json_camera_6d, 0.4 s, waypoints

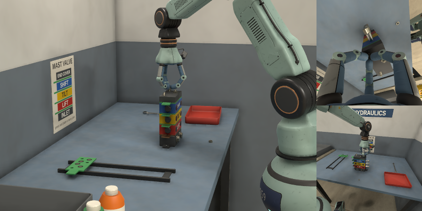R 40 -60 1729, 2 98 18, 34 16 -93, 7, tips 0 -11 133, 10 6 134, -10 6 133. Base. Camera 505, 0 -98 -22
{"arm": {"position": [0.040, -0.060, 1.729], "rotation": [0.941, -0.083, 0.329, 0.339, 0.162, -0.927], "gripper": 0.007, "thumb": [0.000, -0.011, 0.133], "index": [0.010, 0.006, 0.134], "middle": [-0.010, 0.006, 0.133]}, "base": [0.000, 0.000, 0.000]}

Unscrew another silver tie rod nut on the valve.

{"arm": {"position": [0.040, -0.059, 1.729], "rotation": [0.922, -0.087, 0.376, 0.386, 0.161, -0.908], "gripper": 0.018, "thumb": [0.000, -0.018, 0.133], "index": [0.015, 0.009, 0.133], "middle": [-0.015, 0.009, 0.133]}, "base": [0.000, 0.000, 0.000]}
